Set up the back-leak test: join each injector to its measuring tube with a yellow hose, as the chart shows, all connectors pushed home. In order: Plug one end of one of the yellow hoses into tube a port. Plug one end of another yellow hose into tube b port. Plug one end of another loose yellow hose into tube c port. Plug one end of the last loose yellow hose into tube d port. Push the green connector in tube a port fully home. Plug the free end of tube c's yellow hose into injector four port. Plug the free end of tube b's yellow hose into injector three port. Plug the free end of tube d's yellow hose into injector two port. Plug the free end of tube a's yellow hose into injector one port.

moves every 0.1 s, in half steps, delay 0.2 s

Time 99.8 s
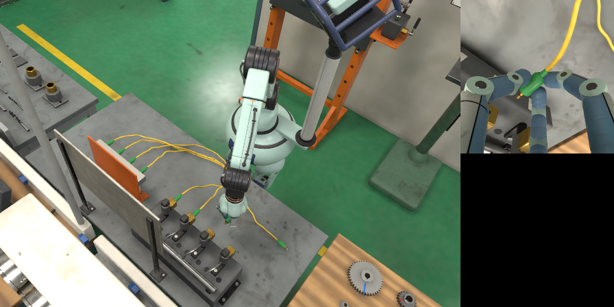C551 R525784406502600502590499456013t500483647i512510645m491507644e538672473

R490502494
hold
hold
hold
hold
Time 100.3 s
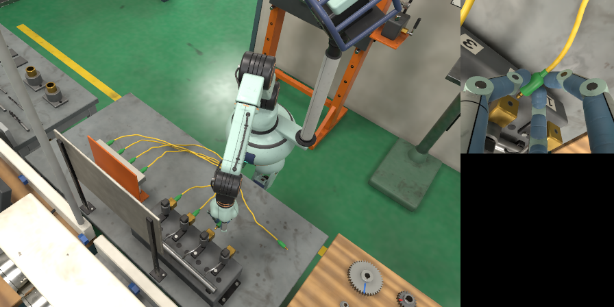C551 R520785403502600502590499456014t500483647i512510645m491508644e536673472

R496500496
R492500492498500502500
R492502490
R492502490
R492500490
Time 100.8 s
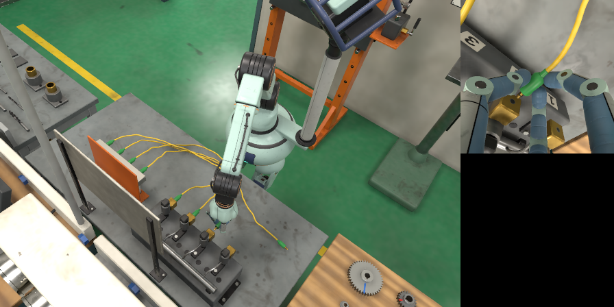C551 R519785401501600501590500456014t500483647i512510645m491508644e536674471

R492500490
R491500490
R492500492
R494500494
Rt500512495i490491495m506493496
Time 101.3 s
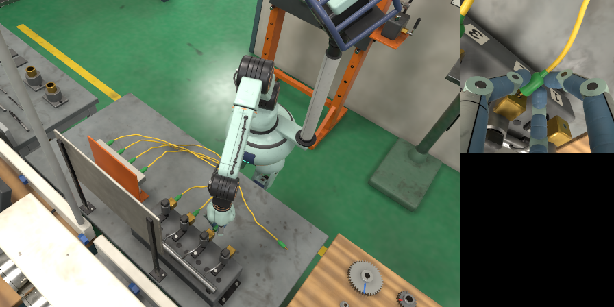C551 R517785399501600501590500456014t500483647i512510645m492508644e535676469

Rt500513494i489490493m507492495
Rt500515494i487490493m509492494
Rt500516493i486489491m510491493
R496498494t500520490i481486487m515488489
R491498488t500521489i480485486m516487488
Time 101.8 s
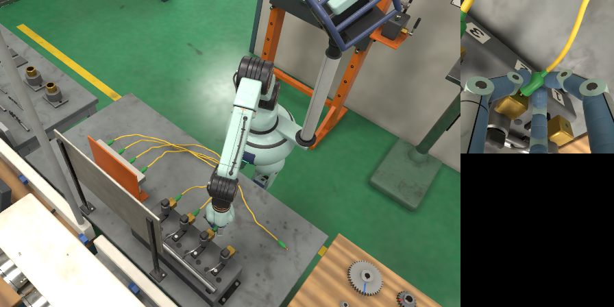C551 R517785399501600501590500456013t500484647i512510645m492508644e535676469

R487500483
R483500479
R483498479
R485498481
hold
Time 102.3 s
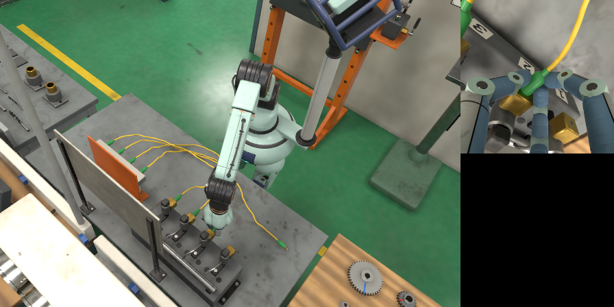C551 R515785397501600502590500456012t500484647i512511645m496508643e534678467

hold
R492500490496498502500
R498500496
R502500500i485484488
R504500502i487485490
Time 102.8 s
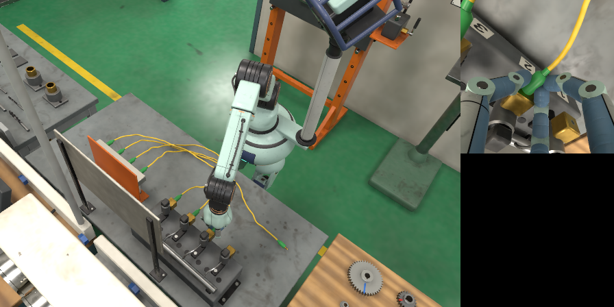C551 R515785397501600501590500456009t500484647i507511644m496508642e534677467

hold
hold
Rt500518490i489490492m512489490
R504500502t500508496i496495497m505495496
R508498506t500499500i501500500m500501500
R511496513m500501500
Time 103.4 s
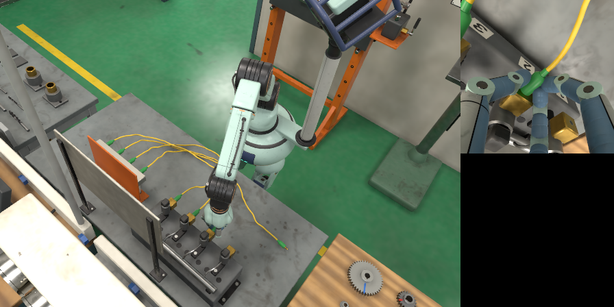C551 R516785397501600500590500456010t500482647i506510644m494507643e535676468

R517490521t500498500i503502500m499502500
R521482525t500496499i505502500m496503500
R529480521t500491499i512504502m487505502
R541480516500496500500t500493499i512502502m486504503
R566490511502478500500i510501502
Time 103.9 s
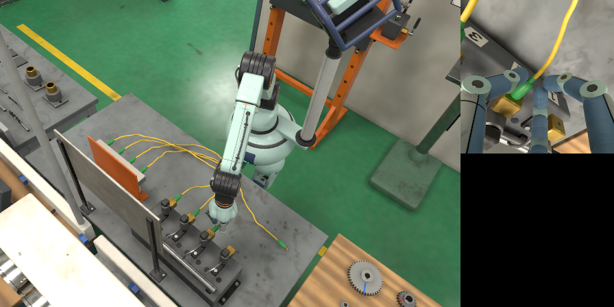C551 R522781402501600500590500457026t500475647i514513645m486511644e537672473

R586498508502460500500i506500501m494502502
R588508502500448500500m497501501
R580514500500442500500
R572520498500440498500m498500500
R568520495500442498500i501500500
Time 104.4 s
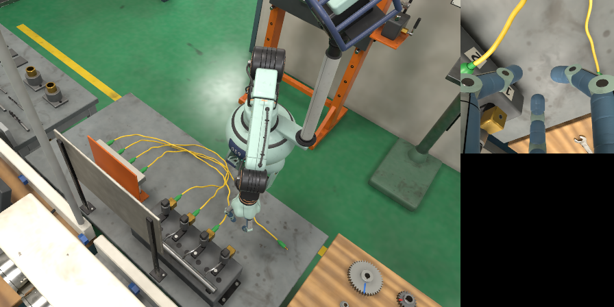C551 R541782404500600501600500492037t500473646i522513646m478513646e545669474

R566522493500442500500
R566524493498442500500
R566526493498440500500
R566528493500442500500
R570534493500444500500
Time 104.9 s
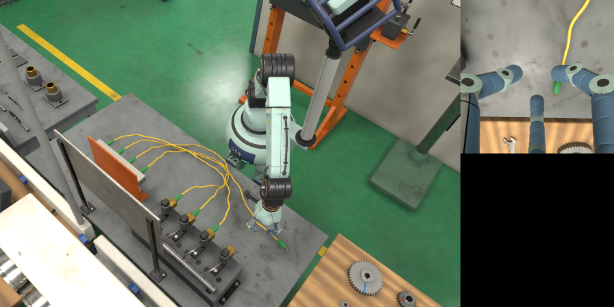C551 R560788402499600500588500547038t500473646i523513646m477513646e552672470

R572538494500448498500
R564542493500462498500
R552542495498478500500
R536534498498490500500
R520522499
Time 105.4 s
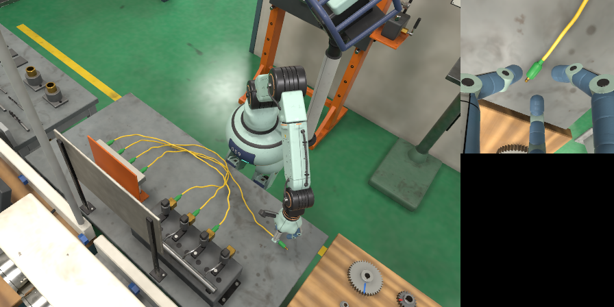C551 R577799400499600500562500578038t500473646i523513646m477513646e561678463

R506510498
hold
R500500500
hold
R500502500
R500510502
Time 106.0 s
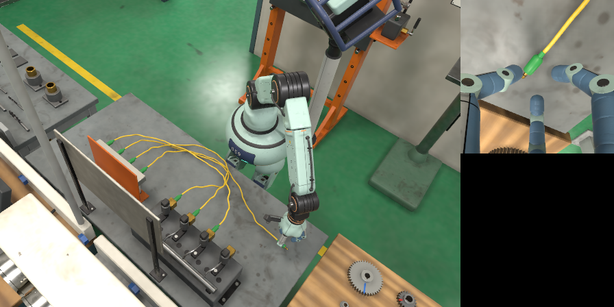C551 R580802400500600500561500579038t500473646i523513646m477513646e562680461

R500518502
R500528502500502500500
R498534504
R498530502
R500524502
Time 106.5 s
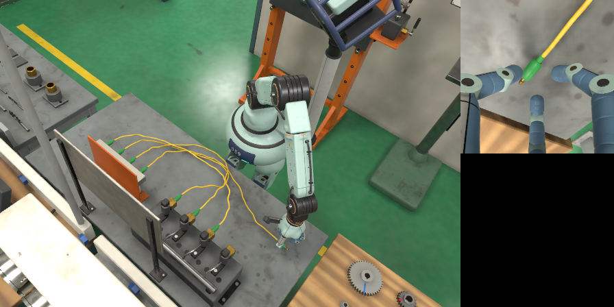C551 R580809401500600500562500578038t500473646i523513646m477513646e563683459

R500518502
R500512500
hold
hold
Rt500511500i491495500m509495500
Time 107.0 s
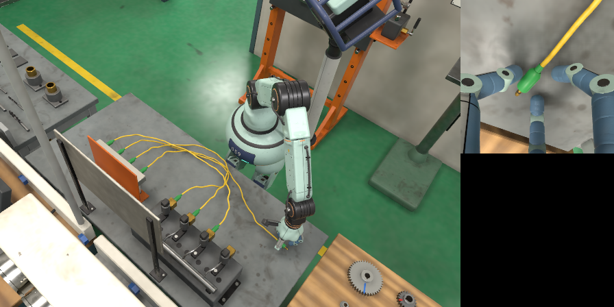C551 R580812401500600500562500578038t500473646i523513646m477513646e563685457

hold
Rt500512500i491495500m510495500
Rt500505500i493496500m507496500
Rt500505498i494496498m506496498
Rt500512494i487492493m512492493
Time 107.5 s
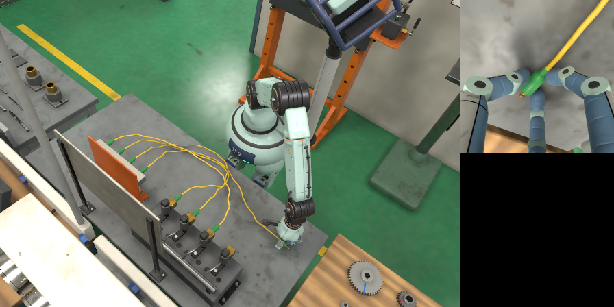C551 R580812401500600499562501578019t500483647i515510647m485509647e563684457

Rt500516492i483490490m516490490
Rt500515493
Ri487490492m511491493
hold
hold
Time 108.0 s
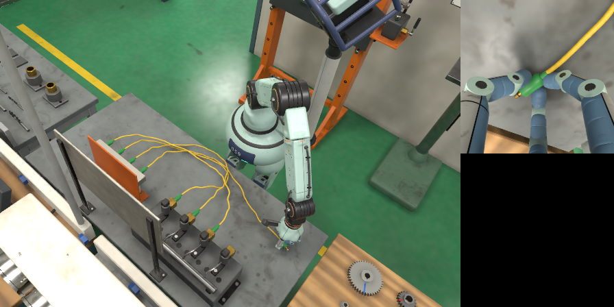C551 R580812401500600499562501578012t500484646i511509645m491508644e563685457

hold
R500502502
R500496502
R500486502502502498500
R500474502502510498500t500511495i492492495m506494496
R498468502500518500500
R496466504500528500500
R494466504500534500500t500511496m507494496
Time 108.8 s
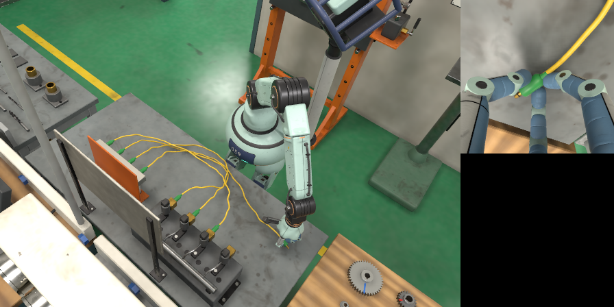C551 R579807401500600500568500574013t500484647i511509645m490508645e562682459

R492470504500534500500
R492474506500532500500
R494480506502522500500
R496484504502512500500
R498492502500506500500
